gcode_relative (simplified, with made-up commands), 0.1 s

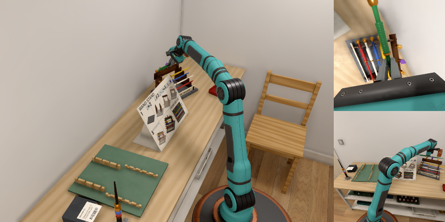R 758 -554 1018, 48 -15 -87, 83 -26 50, 9. Camera -17 1121 2004, 34 -72 -60, -90 -44 2

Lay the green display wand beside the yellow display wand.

G91 G1 X4.1 Y-17.6 Z-12.5 A0.0 B-0.1 C-0.2 S0.4
